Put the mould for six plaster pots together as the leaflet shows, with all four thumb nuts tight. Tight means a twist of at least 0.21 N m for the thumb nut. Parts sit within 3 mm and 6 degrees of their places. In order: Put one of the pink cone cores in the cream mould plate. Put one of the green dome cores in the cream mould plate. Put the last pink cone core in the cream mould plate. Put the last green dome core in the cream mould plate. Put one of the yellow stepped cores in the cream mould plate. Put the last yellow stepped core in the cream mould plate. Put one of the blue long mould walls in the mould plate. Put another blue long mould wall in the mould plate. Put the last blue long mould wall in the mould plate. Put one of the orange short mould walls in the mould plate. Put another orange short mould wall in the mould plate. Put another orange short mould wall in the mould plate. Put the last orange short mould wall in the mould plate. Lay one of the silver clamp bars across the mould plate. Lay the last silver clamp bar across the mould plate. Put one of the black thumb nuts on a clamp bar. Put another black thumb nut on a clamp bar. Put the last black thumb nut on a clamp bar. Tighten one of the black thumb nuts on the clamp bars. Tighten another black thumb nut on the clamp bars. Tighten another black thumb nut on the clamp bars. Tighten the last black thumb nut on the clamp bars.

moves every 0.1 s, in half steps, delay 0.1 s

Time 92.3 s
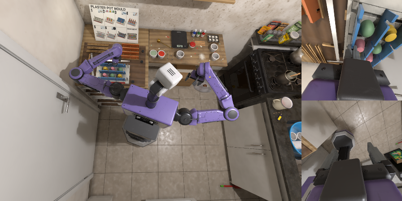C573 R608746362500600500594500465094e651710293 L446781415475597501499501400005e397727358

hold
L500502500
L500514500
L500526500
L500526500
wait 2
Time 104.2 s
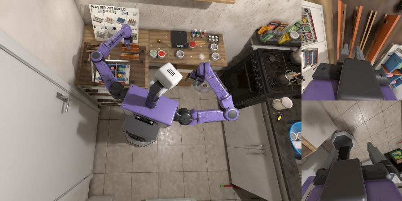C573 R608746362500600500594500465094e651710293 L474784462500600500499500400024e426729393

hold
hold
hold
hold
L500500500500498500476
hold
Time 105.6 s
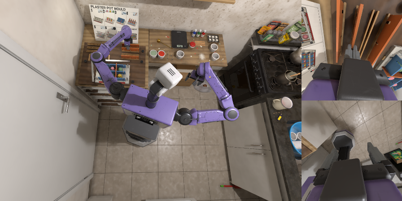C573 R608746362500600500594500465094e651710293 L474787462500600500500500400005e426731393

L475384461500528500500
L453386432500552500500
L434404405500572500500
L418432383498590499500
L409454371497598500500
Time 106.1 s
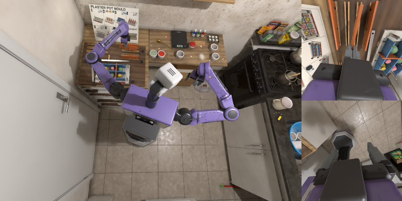C573 R608746362500600500594500465094e651710293 L469769454500600501479501402005e418725388

L407468365497604500500
L406476362499606502500
L406478362499606502500
Re500500500 L406478362499606502500e434508355
L406482362497606500500
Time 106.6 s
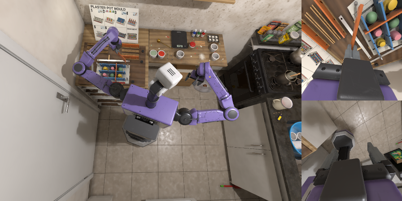C573 R608746362500600500594500465094e651710293 L452762430500600501425501434005e401725366

L407492365496604502500
L421520383496590502500
L439548409497570500500
L463564442497546500500
L480560470
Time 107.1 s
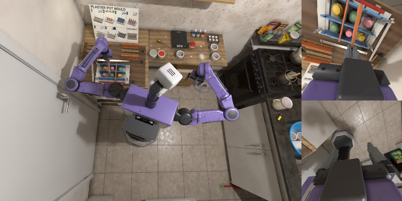C573 R608746362500600500594500465094e651710293 L436762407500600501401500490005e393728338

L492542487
hold
hold
hold
L500500500
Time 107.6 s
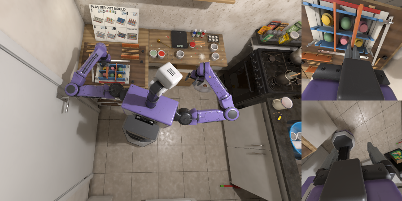C573 R608746362500600500594500465094e651710293 L434770403500600500400500501005e393731332

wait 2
L499500502
L499504502
L499514502
L500526500
L500540500
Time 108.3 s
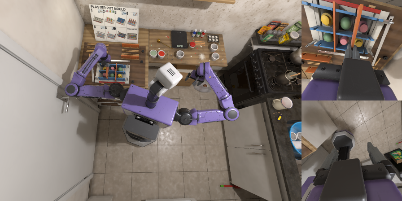C573 R608746362500600500594500465094e651710293 L433771404500600500400500501005e393732332

L501552498
L500558500
L500560500
L500554500
L500546500
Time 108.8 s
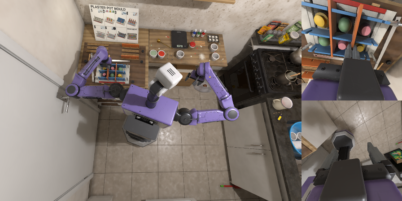C573 R608746362500600500594500465094e651710293 L433781404500600499400500501005e393733331

L500530500
hold
hold
L500504500
hold
hold
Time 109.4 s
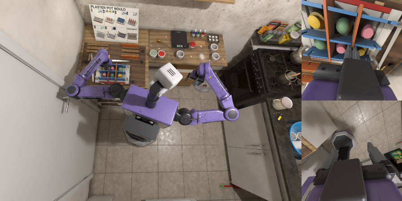C573 R608746362500600500594500465094e651710293 L434785404500600500400500501005e393734330

L500504500500500500514
L500504500500500500510
hold
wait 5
L500494500
L503474502500496500500
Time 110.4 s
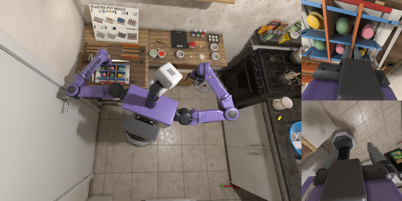C573 R608746362500600500594500465094e651710293 L433786404500600500400500501015e393735330

L506450512500492500500
L523428540500474500500
L543422573500454500509
L565442607500432500500
L578470629500418500500
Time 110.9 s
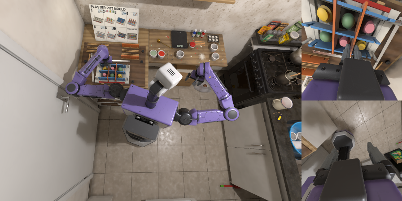C573 R608746362500600500594500465094e651710293 L436777408500600500400500491020e393732336

L587494641500410500500
L589508645500406500500
L590516646500404500500
L589518647503404500500
L589520647503402500500
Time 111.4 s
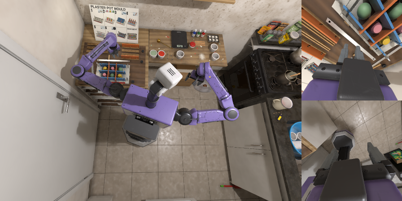C573 R608746362500600500594500465094e651710293 L450774433500600499420499440024e401726366

L589520647504404501500
L589520647503404502500e625490620
L586520645503406502500e635494607
L575524627502418501500e629504588
L560524600503434500500
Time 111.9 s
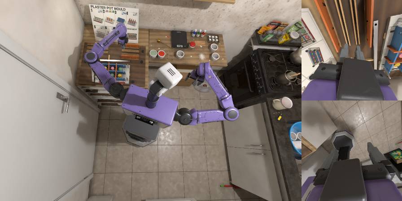C573 R608746362500600500594500465094e651710293 L467778460500600499470499405024e421723390

L539518565503456500500
hold
hold
hold
hold
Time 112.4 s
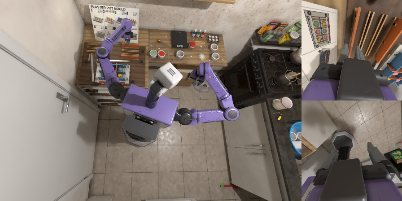C573 R608746362500600500594500465094e651710293 L475781473500600499499499400024e436724399

hold
L497514500
L496526499502500501500
L494536498
L497536498
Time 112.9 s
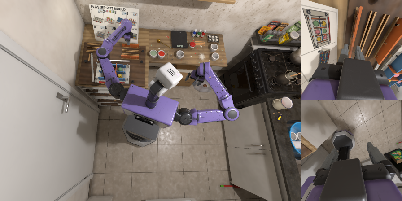C573 R608746362500600500594500465094e651710293 L474783473500600500500500400024e436724399

L498528499
L500516500
hold
hold
hold
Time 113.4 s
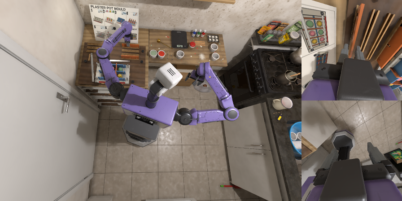C573 R608746362500600500594500465094e651710293 L474787473500600500500500400024e436726399

L500500500500500500476
hold
hold
L500500500
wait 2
L500472500
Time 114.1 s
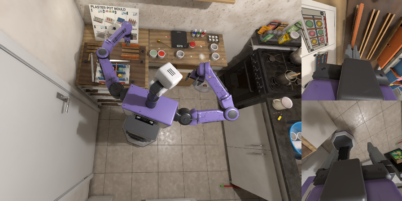C573 R608746362500600500594500465094e651710293 L474787473499600500499500400005e436726399

L496442495501504498500
L478412473501518498500
L454402445500536500500e425474456
L426420409500558500500e392486434
L402446384499574502500e371506408
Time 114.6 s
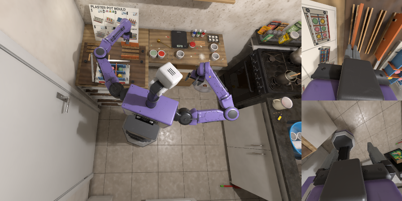C573 R608746362500600500594500465094e651710293 L472777470500600501493501400005e431722396

L389468368497586500500
L384480362497590500500
L383484359497592500500
L383486356497594500500
L384488355497594500500
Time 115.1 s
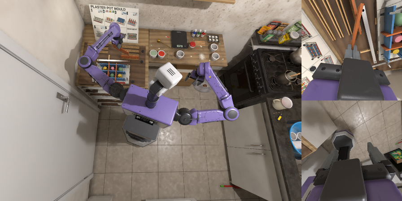C573 R608746362500600500594500465094e651710293 L453770448500600501445501416005e408724377

L384488355497594500500
L384488355499594502500
L383488356499592502500
L386490359499590502500e475542334
L395496370497584500500
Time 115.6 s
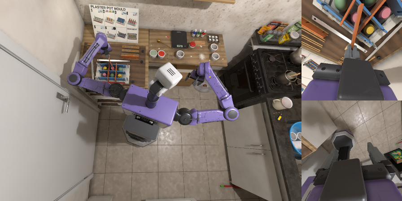C573 R608746362500600500594500465094e651710293 L431767421501600501408501462005e394730347

L424510402497564500500
L453524439497540500500
L477524470
L490518490
hold
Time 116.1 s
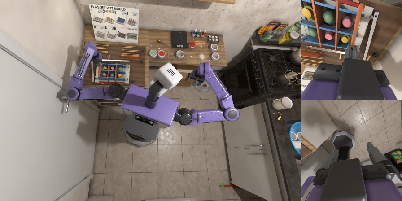C573 R608746362500600500594500465094e651710293 L417769404501600501400501499005e393737327

hold
hold
hold
hold
L500504500
L498512499
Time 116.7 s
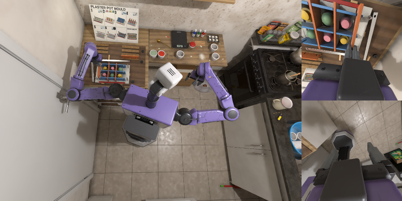C573 R608746362500600500594500465094e651710293 L417770404501600500400501500005e393737326

L498524499
L500540500
L500552500
L500560500
L500560500
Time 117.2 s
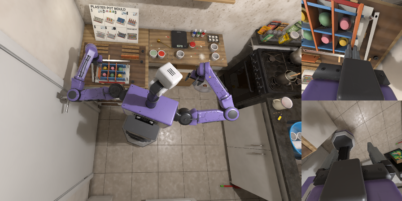C573 R608746362500600500594500465094e651710293 L417775404501600500400501500005e394739325

L501554498
L501546498
L501532498
hold
hold
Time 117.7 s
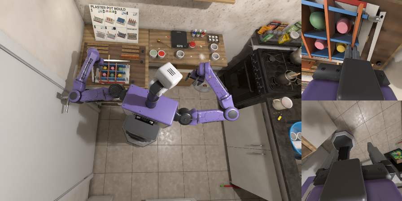C573 R608746362500600500594500465094e651710293 L417785404501600500400501500005e395743324

hold
hold
L500502500500502500514
L500502500500502500510
hold
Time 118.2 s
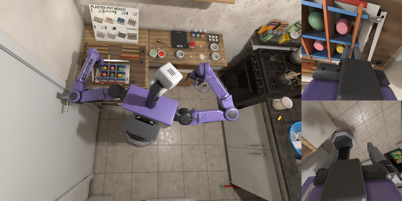C573 R608746362500600500594500465094e651710293 L417785404500600500400500501019e395743323

L500500500500500500500
L500496500
L504474501500498500500
L514446505500496500500
L546422515500486500500
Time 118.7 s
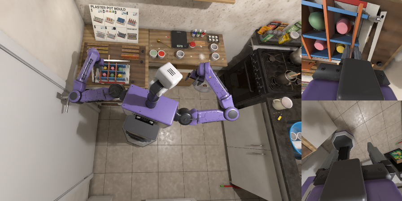C573 R608746362500600500594500465094e651710293 L417784404500600500400500501015e395743324

L582412527500476500509
L621428539500466500500
L648454546499460502500
L663478550498456499500
L669492552498454499500
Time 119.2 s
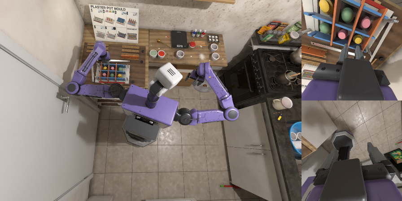C573 R608746362500600500594500465094e651710293 L434771410500600501401500483024e393734336

L670496553500452497500
L671498552501452498500
L671500552501452498500
L671500552500452500500
L672500555500452500500
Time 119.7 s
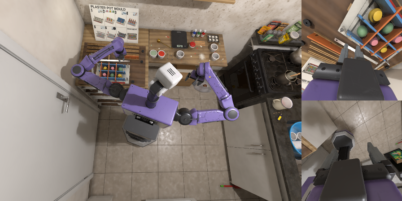C573 R608746362500600500594500465094e651710293 L466770420500600500411500455024e400726364

L672500555501452498500
L672500555501452498500
L672500555503452500500e636470608
L670500553503452500500e642476594
L671498556503452500500e650478580
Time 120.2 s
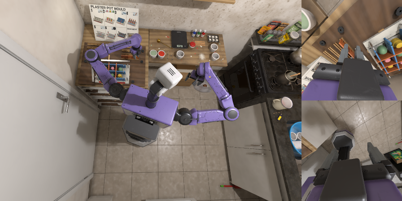C573 R608746362500600500594500465094e651710293 L497770430499600499429499430024e421719389

L671500556502452497500e661480569
L667502554501452498500e663484553
L647506548503458500500e648490536
L618508539503466500500e619500522
L578508526504478498500e577500511
